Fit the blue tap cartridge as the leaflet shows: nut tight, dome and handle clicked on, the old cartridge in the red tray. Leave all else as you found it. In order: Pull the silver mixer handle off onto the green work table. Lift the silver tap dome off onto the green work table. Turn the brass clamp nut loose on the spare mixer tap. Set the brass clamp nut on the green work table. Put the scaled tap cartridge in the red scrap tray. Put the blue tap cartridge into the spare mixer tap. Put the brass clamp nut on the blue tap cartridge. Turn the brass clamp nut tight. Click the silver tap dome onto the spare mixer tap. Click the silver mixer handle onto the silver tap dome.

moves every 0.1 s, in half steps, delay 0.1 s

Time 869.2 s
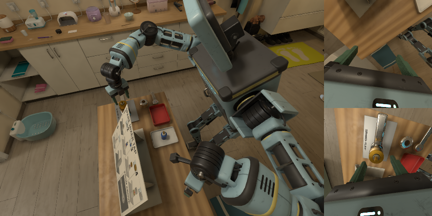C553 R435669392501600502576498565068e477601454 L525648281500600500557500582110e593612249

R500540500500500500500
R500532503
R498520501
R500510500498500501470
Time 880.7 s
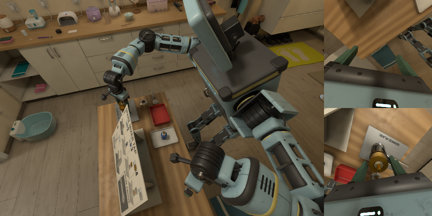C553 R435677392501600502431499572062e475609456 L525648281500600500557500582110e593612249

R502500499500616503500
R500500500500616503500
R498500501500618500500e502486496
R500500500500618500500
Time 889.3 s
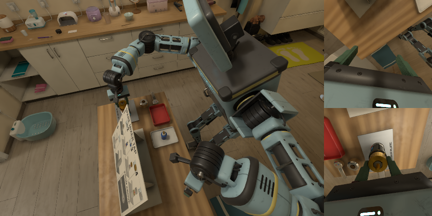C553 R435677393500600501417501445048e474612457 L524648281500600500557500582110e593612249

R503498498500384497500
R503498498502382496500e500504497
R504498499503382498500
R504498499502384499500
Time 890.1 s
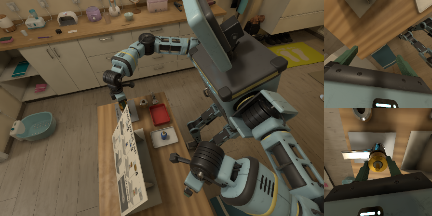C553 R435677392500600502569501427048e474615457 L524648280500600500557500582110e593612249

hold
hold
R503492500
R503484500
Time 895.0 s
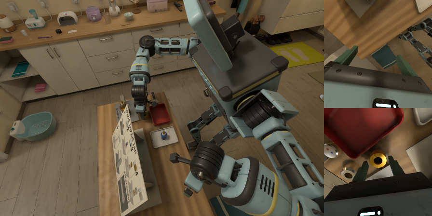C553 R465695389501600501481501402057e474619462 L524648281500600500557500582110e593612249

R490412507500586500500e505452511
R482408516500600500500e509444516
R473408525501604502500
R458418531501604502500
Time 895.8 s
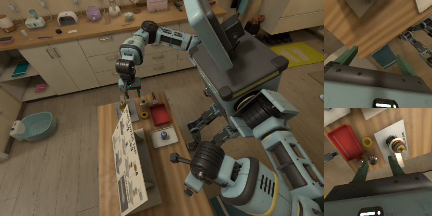C553 R449663397501600501400501507057e477602467 L524647281500600500557500582110e593612249

R431518474501602502500
R449536475501590502500
R472548486500568503500
R488552494500542503500
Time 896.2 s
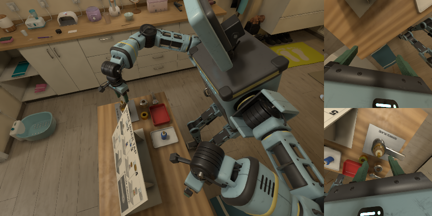C553 R436667393502600502429500570057e476606457 L524648280500600500557500582110e593612249

R496552498e496516491
R499542498
R500528500500500500465
R500514500500500500500
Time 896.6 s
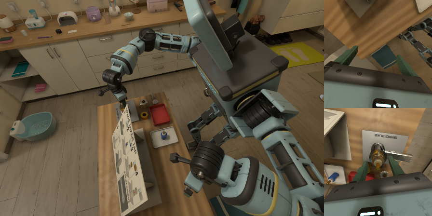C553 R435677392501600502438499579057e475609456 L524648281500600500557500582110e593612249

hold
hold
hold
hold
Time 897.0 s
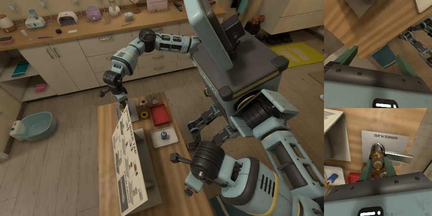C553 R435678392501600501439499579034e475609456 L525648281500600500557500582110e593612249

R500496500
R500486500
R500462500
R506446501
R530450498500510500500
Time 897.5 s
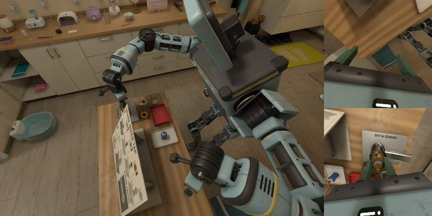C553 R435672392501600501438499579034e476606456 L524648281500600500557500582110e593612249

R561464495500522500500
R594480493500536500500
R618496493500546500500
R631514493500550500500e512470523
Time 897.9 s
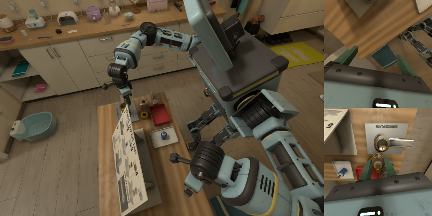C553 R451666391500600501456499590034e478600463 L524648281500600500557500582110e593612249

R630526494500550497500
R626540492500550497500
R616554492499550498500
R590564494500550500500
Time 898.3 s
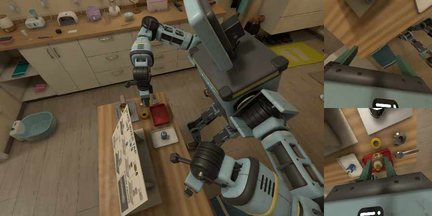C553 R478673390500600502492498600034e479597463 L525648281500600500557500582110e593612249

R559566496500548500500
R532554496499540498500e493516478
R512536499499528498500e496510488
R503518500500516500500
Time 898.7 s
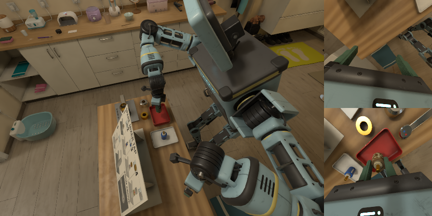C553 R490685390501600501524498597034e477600458 L524648281500600500557500582110e593612249

hold
hold
hold
R500508500
R500520500
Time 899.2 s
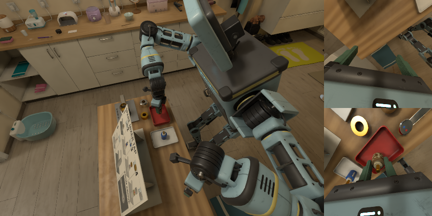C553 R490687390501600501529498596034e477600458 L524648281500600500557500582110e593612249

R500532500
R500538500
R500538500
R498534501
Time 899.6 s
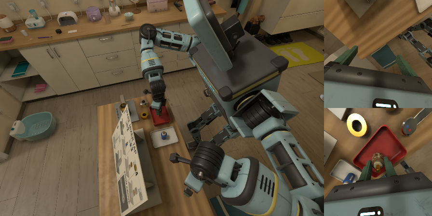C553 R490694390501600502529498596034e476605456 L524648281500600500557500582110e593612249

R500524500
R500514500
R500506500
hold
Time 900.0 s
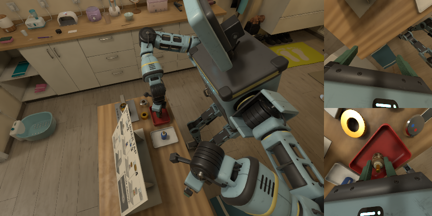C553 R490698390501600501529499596034e475607456 L525648281500600500557500582110e593612249

hold
R500500500
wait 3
R500500500500500500524
hold
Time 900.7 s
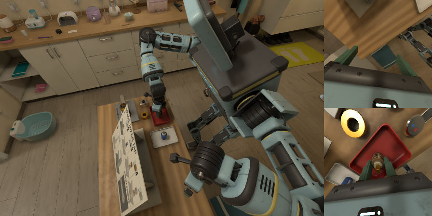C553 R490698390501600501529498596034e475607456 L525648281500600500557500582110e593612249

hold
hold
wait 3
R500498500
R500490500
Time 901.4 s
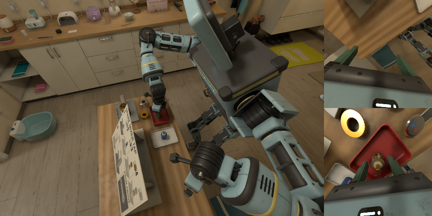C553 R490698390501600501529498596058e475607456 L524648281500600500557500582110e593612249

R500476500
R500464500
R500458500
R501454494500502500500
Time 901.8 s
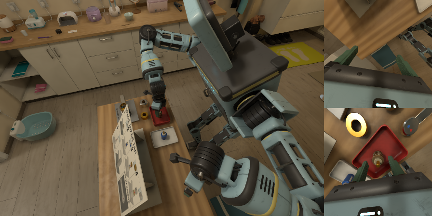C553 R490691390501600501529499596058e476603458 L524648281500600500557500582110e593612249

R503452478500512500500
R509458454500522500500
R514476421500532500500e505484422
R518492395500540500500e508494392
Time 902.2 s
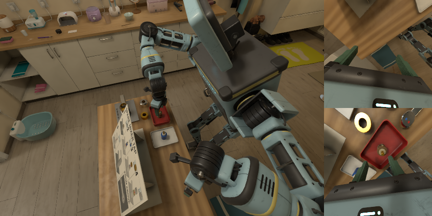C553 R492682380500600501543499590058e477599449 L524648281500600500557500582110e593612249

R520500386500542500500e513504386
R521502393500542500500e519508394
R518506410500542500500e521510413
R512510432498540501500e519510434
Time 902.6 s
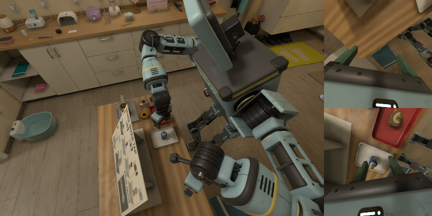C553 R496683357501600502570498572058e482600426 L524648280500600500557500582110e593612249

R506514458497532500500
R503514480499520498500
R500506493500508500500
hold
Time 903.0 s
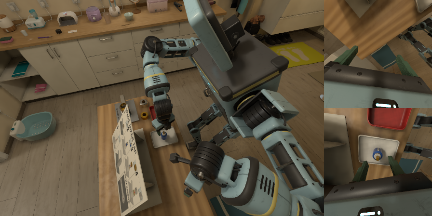C553 R497685351501600502581498559058e483602420 L524648281500600500557500582110e593612249

hold
R498510501
R498520501
R500532500500498500500
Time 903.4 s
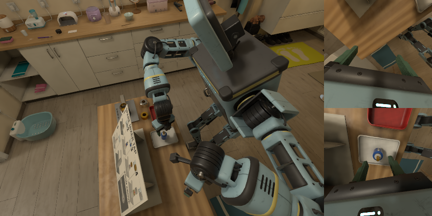C553 R497687351501600502581498559058e483603420 L524648281500600500557500582110e593612249

R500538500
R500542500
R500540500
R500530500
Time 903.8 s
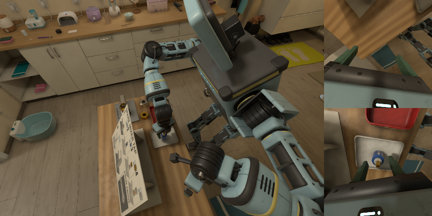C553 R497696351501600502580498560058e483608418 L524648281500600500557500582110e593612249

R500518500498500501465
hold
hold
hold
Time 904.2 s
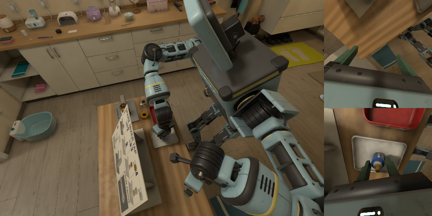C553 R497698351501600501580499560034e483609418 L524648281500600500557500582110e593612249

hold
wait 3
R500496500
R500488500
R500478500
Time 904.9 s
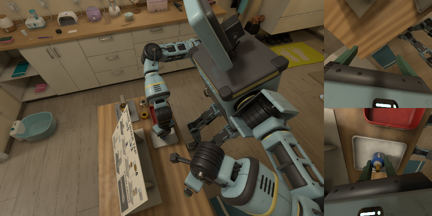C553 R497697351500600501580499560033e483609418 L524648281500600500557500582110e593612249

R500466503502498499500
R497442510502486499500
R491420519500474500500
R480414544500458500500
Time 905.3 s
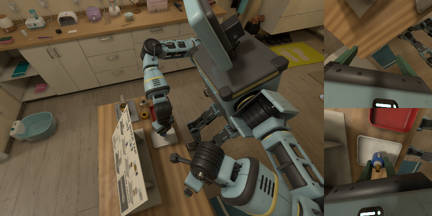C553 R496685353500600501574499568033e482602423 L524648280500600500557500582110e593612249

R468418571500446500500
R457434591502442499500
R452452600502442499500
R442466600502440499500e492496610
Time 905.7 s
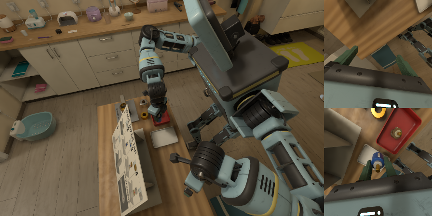C553 R487670371500600501539499592033e479596444 L524648281500600500557500582110e593612249

R428472595500440500500e499500600
R413478581500440500500
R398482564500440500500
R389490542502440499500
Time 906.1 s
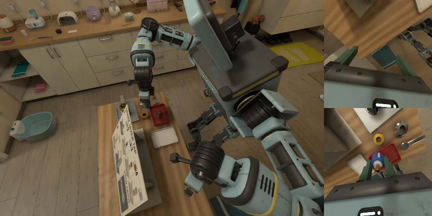C553 R469665389501600501494499600033e478598463 L525648281500600500557500582110e593612249

R383496524503440500500
R383502514501440502500
R389508507498442501500
R409518505498452501500
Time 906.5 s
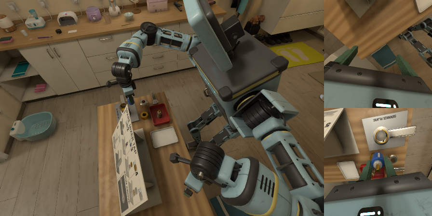C553 R444665392502600501452500588033e476605461 L524648281500600500557500582110e593612249

R437524502500466503500
R467522499501482502500
R489516495501494502500
hold
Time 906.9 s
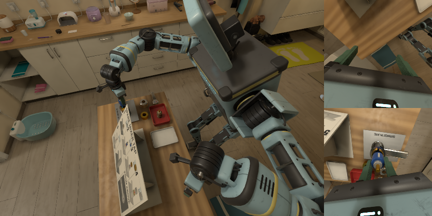C553 R435670392501600502438499579033e475609457 L524648281500600500557500582110e593612249

R502502499
hold
hold
hold
R500504500
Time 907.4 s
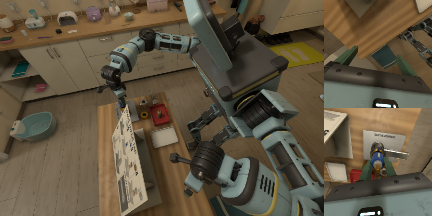C553 R435670392501600502438499579033e475609457 L524648281500600500557500582110e593612249

R500510500500498500500
R503512500
R503510500e500498500
R501510502e500498500
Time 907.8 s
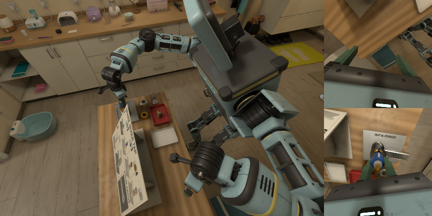C553 R435672392501600502438499578033e475609457 L524648281500600500557500582110e593612249

R500510500
R500512500
R500510500
R500510500
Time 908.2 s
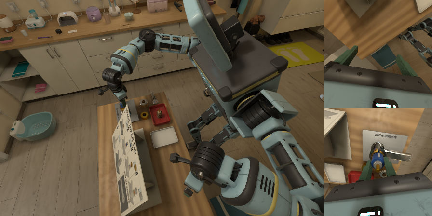C553 R435675393501600502438499578033e475610457 L524648281500600500557500582110e593612249

R500512500
R500512500
R500512500
R500510500
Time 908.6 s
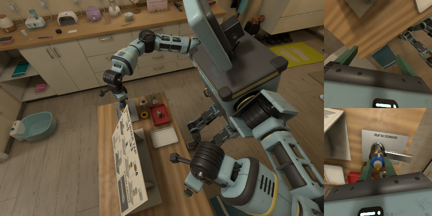C553 R435677393501600502438499578033e475611457 L524648281500600500557500582110e593612249

R500510500
R500510500
R500516500
R500500500
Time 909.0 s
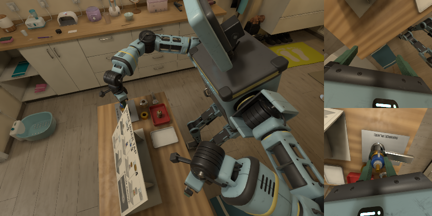C553 R435678393501600501438500578033e475612457 L525647281500600500557500582110e593612249

hold
hold
hold
hold
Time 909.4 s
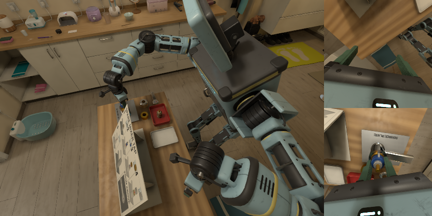C553 R435678392501600502438499578033e475612457 L525648281500600500557500582110e593612249

hold
R500500500500500500524
hold
hold
hold
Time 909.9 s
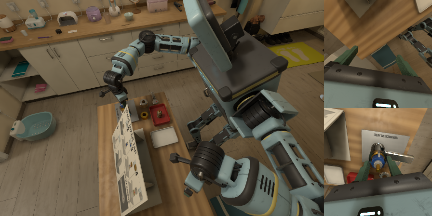C553 R435678392501600502438499578057e475612457 L524648281500600500557500582110e593612249

R500498500
R500492500
R500482500
R500470500
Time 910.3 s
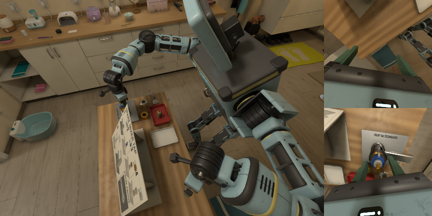C553 R435676392501600502438499578057e475611457 L524648281500600500557500582110e593612249

R508464504500490500510
R525466507500468500500
R545474511499444498500
R571484520499418498500
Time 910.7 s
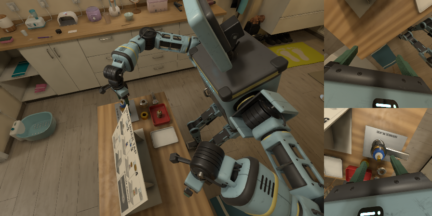C553 R441669394501600501421500562067e476607461 L524648281500600500557500582110e593612249

R586496519500402500500
R588510512502398499500e508498538
R576526496500398497500e502506516
R557540476500396497500
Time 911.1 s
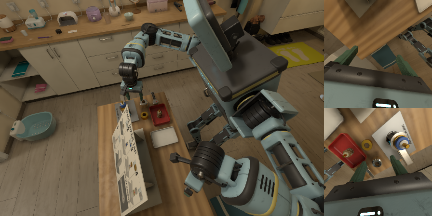C553 R459670397500600501400500490067e477607470 L525648281500600500557500582110e593612249

R537556466500396497500
R522570466500398497500
R514572475500398500500e491540474
R507562485500396500500e494532482
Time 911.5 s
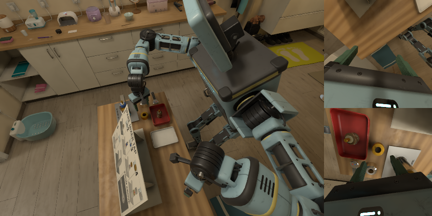C553 R465684390501600502436502423067e475616464 L524648280500600500557500582110e593612249

R502546493500406500500e497522490
R500532497499428498500
R500516500499454498500
R500508500500478500500
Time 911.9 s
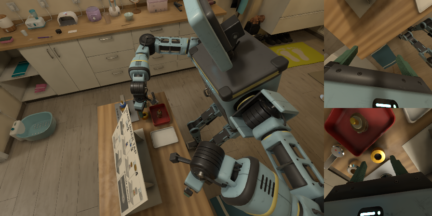C553 R465692389501600501487501401067e474620463 L524648281500600500557500582110e593612249

hold
R500500500
hold
R498510501
R498530501
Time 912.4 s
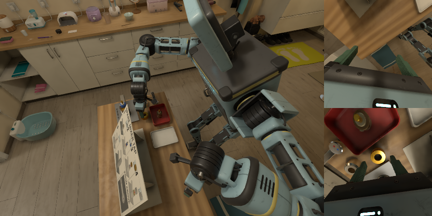C553 R465692389501600501490501401067e474620463 L524648281500600500557500582110e593612249

R500544500
R500544500
R500536500
R500524500
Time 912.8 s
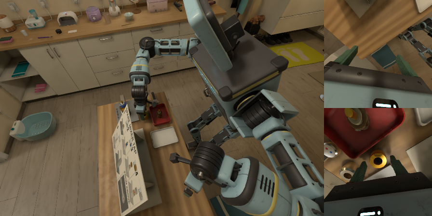C553 R465701389501600501489502401067e474625462 L524648281500600500557500582110e593612249

R500514500500500500470
hold
hold
hold
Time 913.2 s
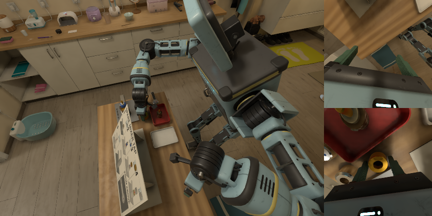C553 R465704389501600502489502401049e474626461 L524648281500600500557500582110e593612249

hold
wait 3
R500480500500490500500
R498456501500476500500
R495422504500464500500
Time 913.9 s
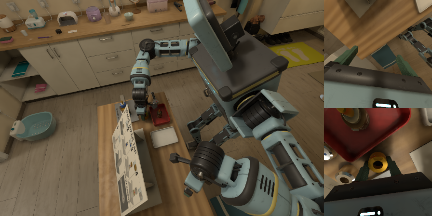C553 R465701389501600501495501400049e474624462 L524648281500600500557500582110e593612249

R492394509500454500500e504442519
R482376516500450500500e508434524
R470378527502450499500e511440525
R447390536502450499500
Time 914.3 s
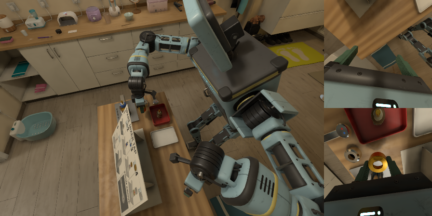C553 R462678392500600501529501404049e476611467 L525648281500600500557500582110e593612249

R427408539500448500500
R413440517502450499500
R407468489502452499500
R421502474500458500500
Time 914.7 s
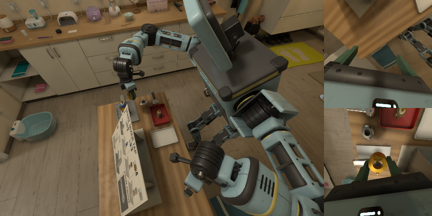C553 R445661397501600501563500422049e476608464 L525647281500600500557500582110e593612249

R444526474500470503500
R471538484500484503500
R491538494
R500530500
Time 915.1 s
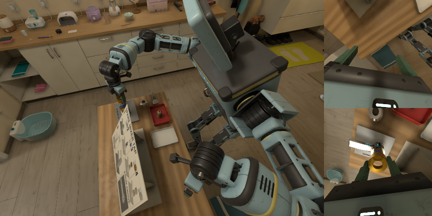C553 R435666392501600501576500435048e475612458 L524648281500600500557500582110e593612249

R500518500
hold
hold
hold
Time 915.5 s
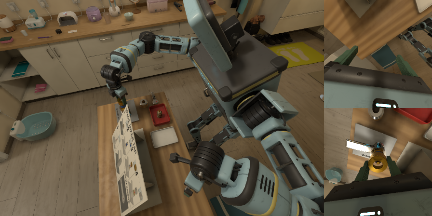C553 R435669392501600501576500435048e474613458 L524648281500600500557500582110e593612249

R502502499502500499500
R500506500505500496500
R500508500506500495500
R499510498506500495500
